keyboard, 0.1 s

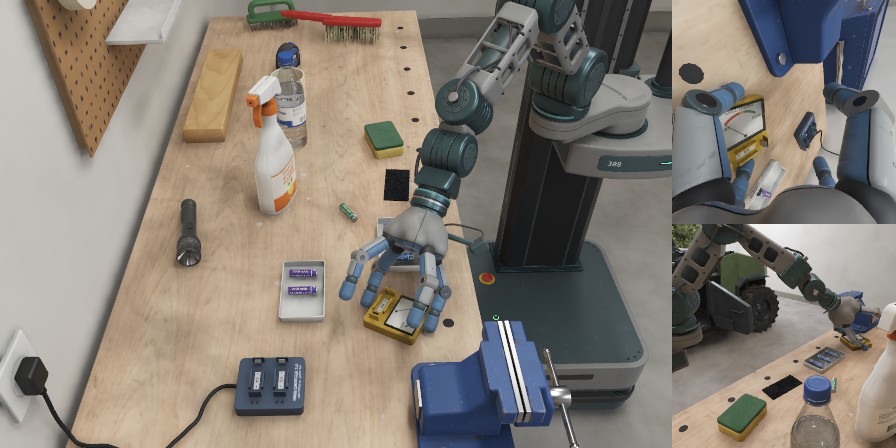R 57 765 652, -39 61 -69, -83 -56 -3, 136, tips 0 -78 157, 78 0 158, 0 77 158, -79 0 157. Camera 826, -2 67 74, 100 3 0

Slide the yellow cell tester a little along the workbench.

> d2 f1 w1 x6 ring -1 0 0
